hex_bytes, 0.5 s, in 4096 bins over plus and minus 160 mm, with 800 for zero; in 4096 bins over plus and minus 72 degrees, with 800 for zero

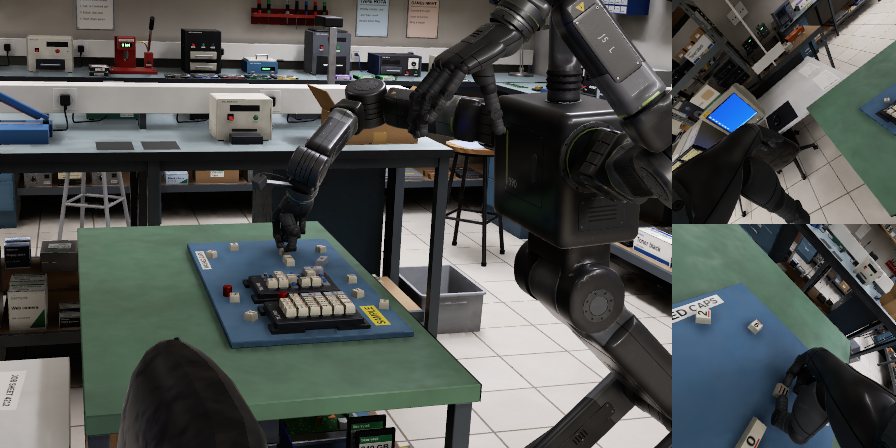R -86 574 1949, 6 99 -11, -40 12 91, 5, tips 18 32 106, 18 60 108, 7 43 72, -10 40 65, -21 39 58. L 167 177 1222, 0 100 0, 96 0 27, 96, tips 15 12 123, 21 -106 124, 4 -106 125, -13 -107 122, -28 -104 102. Base. Camera 589, 1 25 97, 100 -4 0

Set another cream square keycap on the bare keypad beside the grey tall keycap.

8166A27457F67B75E2FFF7FD8227FD8027E57FB8018027C68007FF7CF8048087E17FC801801800800800000800800800800800800800800800800800800800800800800800800
